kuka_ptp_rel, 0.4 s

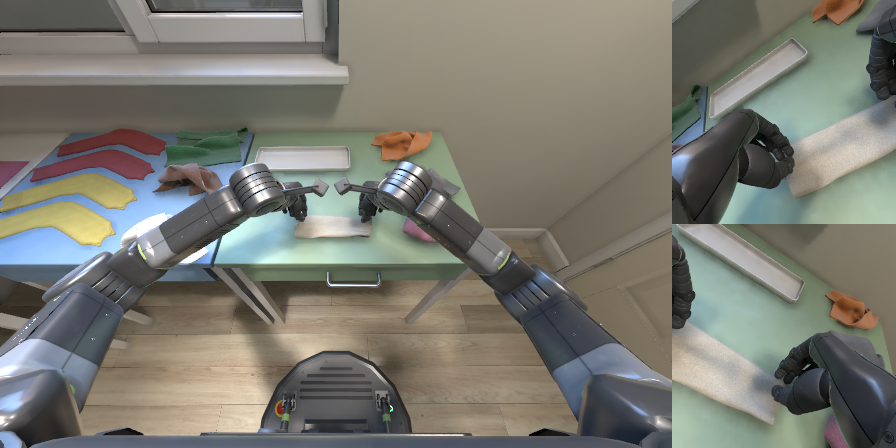R joints 50 26 -49 111 -153 91 -122, 502 -72 800, -6 15 -99, 100 0 -6, 8, tips 15 36 124, 21 59 125, 4 59 126, -12 59 122, -28 61 109. L joints 55 33 -56 113 33 -87 64, 498 90 802, -5 -14 -99, -100 0 5, 0, tips 16 -42 122, 21 -57 125, 4 -58 125, -13 -59 122, -28 -61 110. Torso joints 215. Base. Head 0 48. Camera 130 0 1290, 58 0 -82, 0 -100 0

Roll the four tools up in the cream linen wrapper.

R: PTP_REL {A1 -0.33, A2 0.17, A3 -0.18, A4 0.43, A5 -0.56, A6 -0.26, A7 0.28}
R: GRIP(8.0)
R: SET_thumb({thumb_x 0.0, thumb_y -2.9, thumb_z 0.4})
R: SET_index({index_x 0.0, index_y -1.0, index_z -0.2})
R: SET_middle({middle_x 0.0, middle_y -0.2, middle_z 0.6})
L: PTP_REL {A1 -0.20, A2 0.11, A3 -0.05, A4 0.20, A5 -0.14, A6 0.05, A7 0.11}
L: GRIP(11.2)
L: SET_thumb({thumb_x -0.8, thumb_y 2.2, thumb_z -0.3})
L: SET_index({index_x 0.0, index_y -1.8, index_z -0.7})
L: SET_ring({ring_x 0.0, ring_y -1.2, ring_z 0.0})
L: SET_little({little_x -0.1, little_y -1.0, little_z 0.0})
